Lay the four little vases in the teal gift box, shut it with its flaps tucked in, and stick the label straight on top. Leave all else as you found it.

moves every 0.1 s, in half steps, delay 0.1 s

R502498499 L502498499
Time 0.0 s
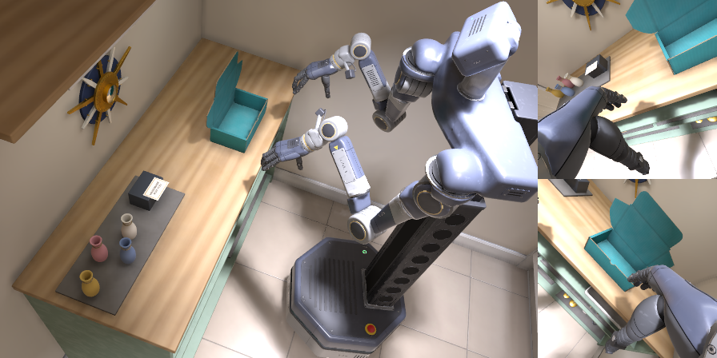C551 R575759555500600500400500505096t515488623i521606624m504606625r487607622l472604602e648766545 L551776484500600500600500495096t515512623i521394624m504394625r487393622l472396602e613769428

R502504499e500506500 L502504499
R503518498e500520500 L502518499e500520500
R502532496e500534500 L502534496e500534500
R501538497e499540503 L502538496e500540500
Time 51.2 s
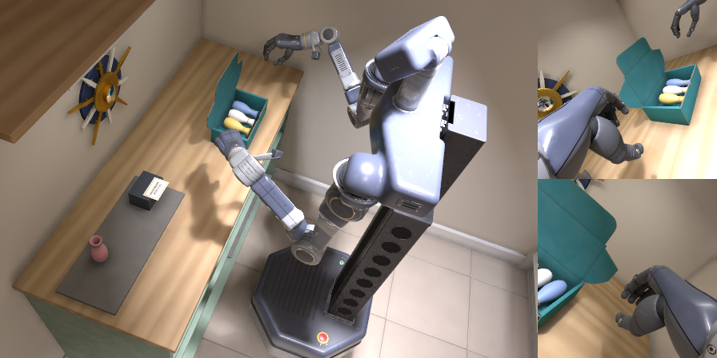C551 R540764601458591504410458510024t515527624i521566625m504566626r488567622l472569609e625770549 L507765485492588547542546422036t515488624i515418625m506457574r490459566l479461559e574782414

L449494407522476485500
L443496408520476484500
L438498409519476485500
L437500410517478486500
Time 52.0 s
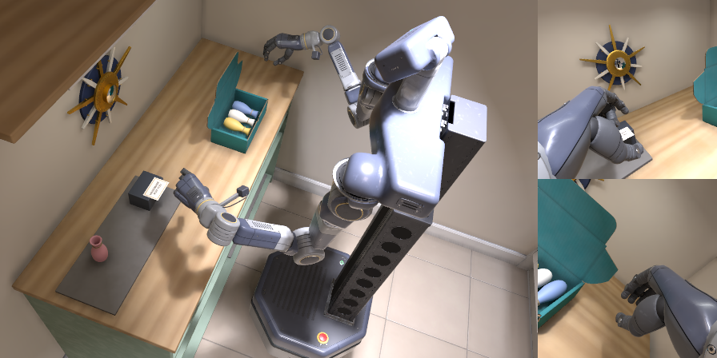C551 R540764601458591504410458510024t515527624i521566625m504566626r488567622l472569609e625770549 L481764446489572569575551459036t515488624i515418625m506457574r490459566l479461559e569781414

L438500412519478485500
L438500412518478488500
L438500412518478488500
L438500412517478486500
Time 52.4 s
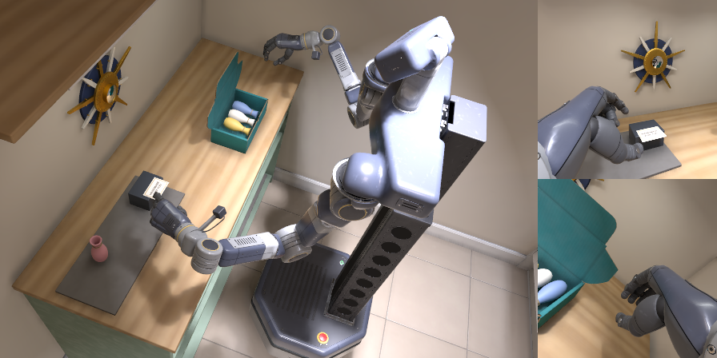C551 R540764601458591504410458510024t515527624i521566625m504566626r488567622l472569609e625770549 L467763427484562577586547480036t515488624i515418625m506457574r490459566l479461559e557778413

L436500413517476486500e442474489
L436500413517476486500
L439500413518478488500
L439500413518476488500
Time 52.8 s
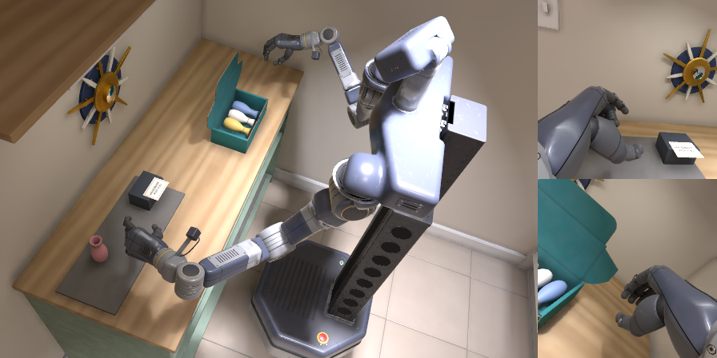C551 R540764601458591504410458510024t515527624i521566625m504566626r488567622l472569609e625770549 L452763408477553581592538501036t515488624i515418625m506457574r490459566l479461559e544773410

L441502419517476486500
L451512439519474485500
L463522460520474484500
L475532481520474484500
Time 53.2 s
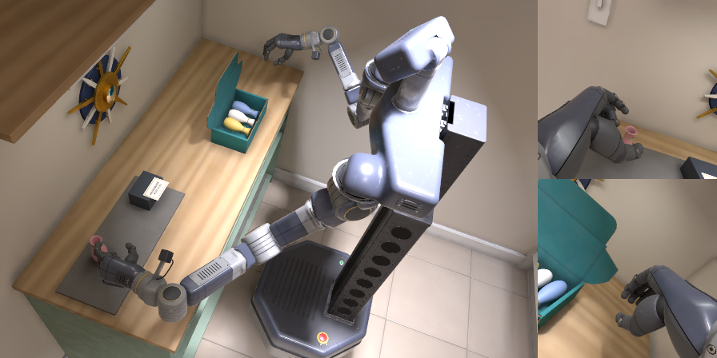C551 R540764601458591504410458510024t515527624i521566625m504566626r488567622l472569609e625770549 L439764391467544584594526523036t515488624i515418625m506457574r490459566l479461559e535766404

L482536495522472485500
L487540506522472485500
L491538511519476485500
L495532511514482488500
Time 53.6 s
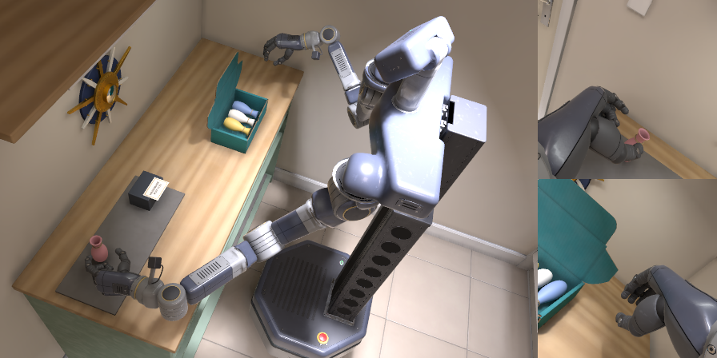C551 R540764601458591504410458510024t515527624i521566625m504566626r488567622l472569609e625770549 L433772389455535582589510544036t515488624i515418625m506457574r490459566l479461559e537768408

L499522506510488493500
L501510502505494497500
L502502499502498499500
hold
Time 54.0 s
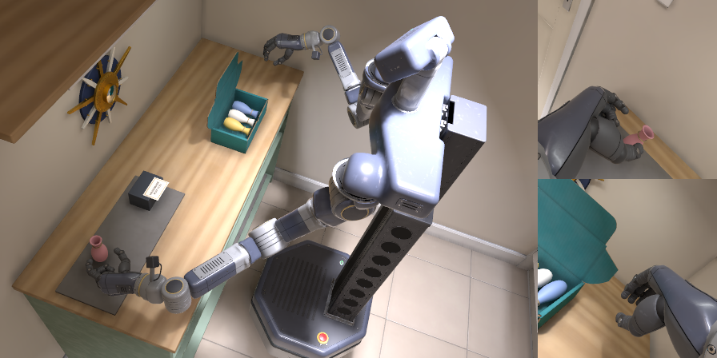C551 R540764601458591504410458510024t515527624i521566625m504566626r488567622l472569609e625770549 L432777390449531580585500553036t515488624i515418625m506457574r490459566l479461559e541770411

hold
hold
hold
L503498501
L501498502
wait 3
L497504509t500495500i500505500
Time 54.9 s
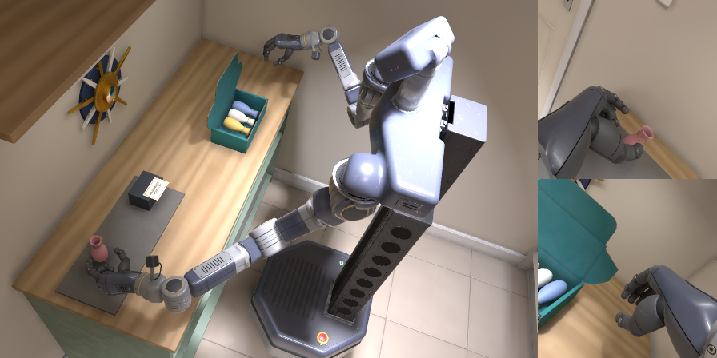C551 R540764601458591504410458510024t515527624i521566625m504566626r488567622l472569609e625770549 L432777390449531580584500553036t515488624i515418625m506457574r490459566l479461559e541770411

L489510519
L479518533i500505500
L473522542t500496500i500505500
L473524542t500496500
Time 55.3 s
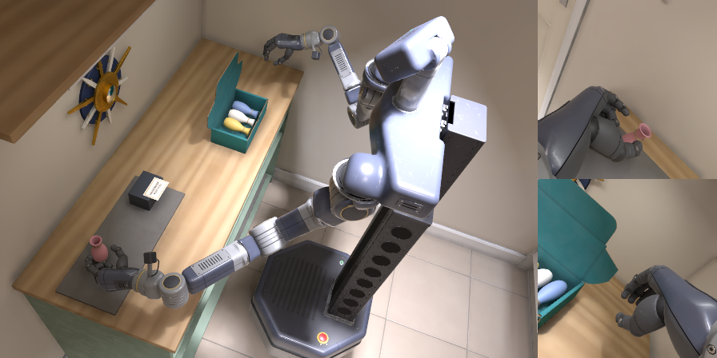C551 R540764601458591504410458510024t515527624i521566625m504566626r488567622l472569609e625770549 L429779395449531580585500553029t515484624i515423625m506457574r490459566l479461559e540770412

L479522536i500504500
L485514525t500496500i500504500
L492508513t500496500i500504500
L499504506t499496500i499504500
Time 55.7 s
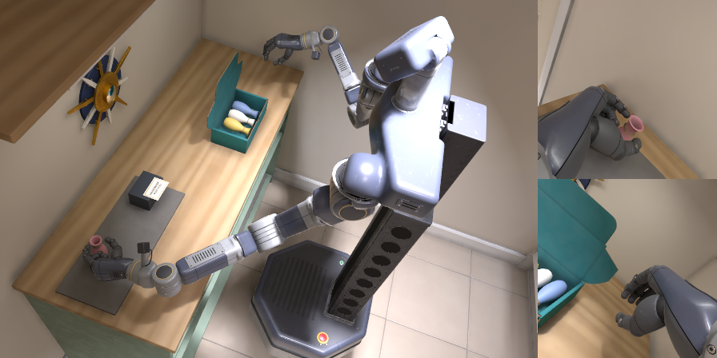C551 R540764601458591504410458510024t515527624i521566625m504566626r488567622l472569609e625770549 L424784403449531580585500553023t516480625i515427625m506457574r490459566l479461559e539769415

L501500502t499496500i499504500
Lt500495500i500504500
Lt500495500i500505500
Lt500495500i500505500
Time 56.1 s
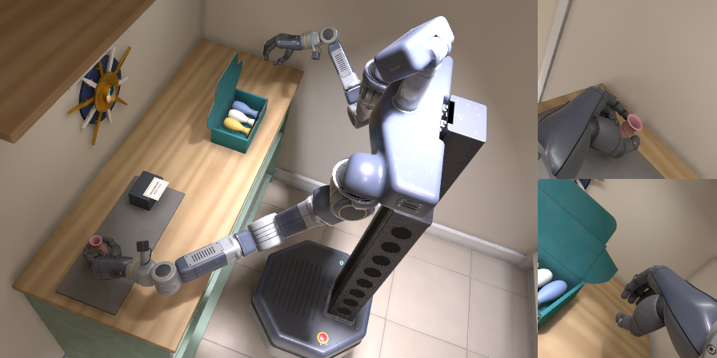C551 R540764601458591504410458510024t515527624i521566625m504566626r488567622l472569609e625770549 L423785404449531580585500553016t515475625i515432625m506457574r490459566l479461559e539769415

Lt500495500i500505500
Lt500495500i501505500
L502496499t500499499i500502499
L502486499t501491497i502510497m500500499r500500499l500500499
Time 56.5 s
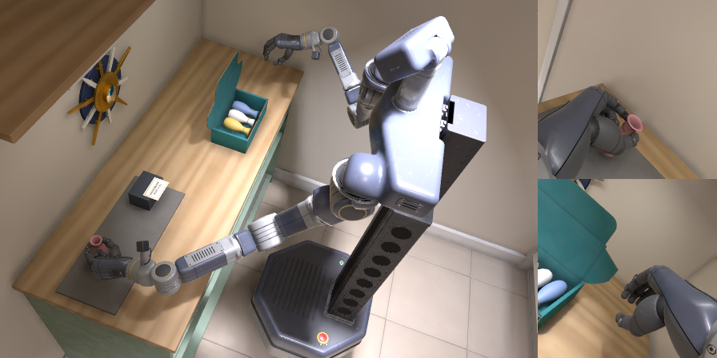C551 R540764601458591504410458510024t515527624i521566625m504566626r488567622l472569609e625770549 L423785404449531580585500553009t515470625i515436626m506457574r490459566l479461559e539769415

L502468496t502482493i503518493m500500497r500500497l500500497
L504440492497504502500t503475491i504524491
L508416490492510506500t503475490i504525490m500500497r500500497
L512404482485518510500t503474490i504526489m500500497r500500497l501499498
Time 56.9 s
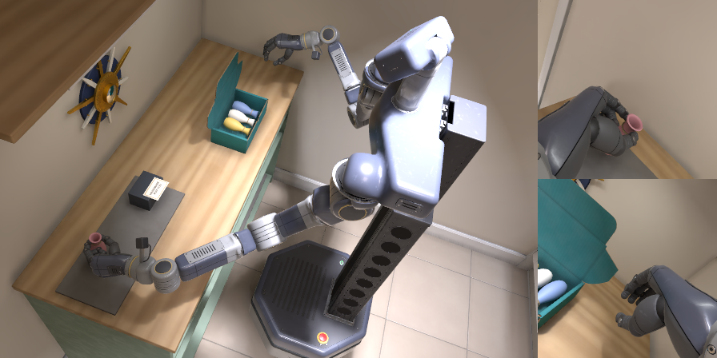C551 R540764601458591504410458510024t515527624i521566625m504566626r488567622l472569609e625770549 L424778403450532581585501553006t515468624i516438625m506456572r490459564l478461557e539769415

L518404476479524512500i504525489m500500497l501499498
L528420491477526513500m500500497r500500497l501499498
L541442514477526513500m500500497l500500498
L554468541477526513500t505475490m500500497r500499497l500500498
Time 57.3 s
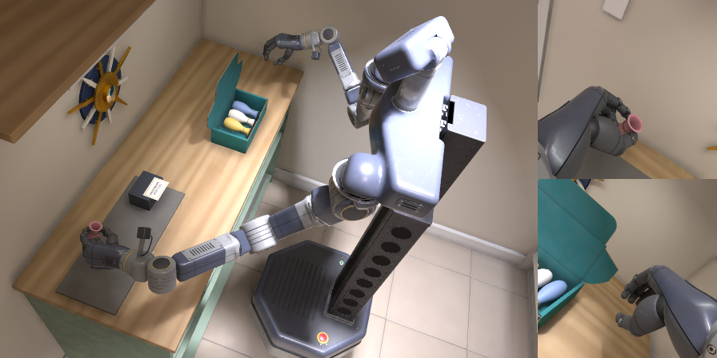C551 R540764601458591504410458510024t515527624i521566625m504566626r488567622l472569609e625770549 L428758400460540583592515537005t514468624i521438625m506456568r490459561l479460555e533765410

L565490560477528513500
L570502571478528515500t508475490m500500497r500499497l500499498e536526521
L570506576478526515500
L570506576477526513500
